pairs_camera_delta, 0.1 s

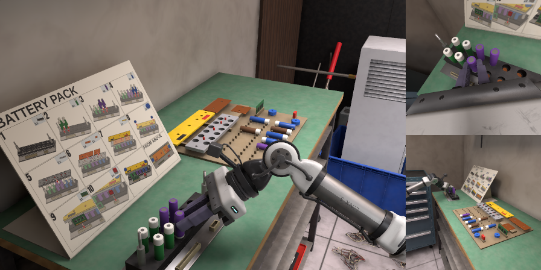R -37 165 764, -82 55 18, -11 -45 89, 17. Base. Camera 557, 0 -89 -45

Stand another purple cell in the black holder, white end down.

position x=+0 y=+6 z=+2 grip=-8 | base forward=+0 left=+0 turn_left=+0.0
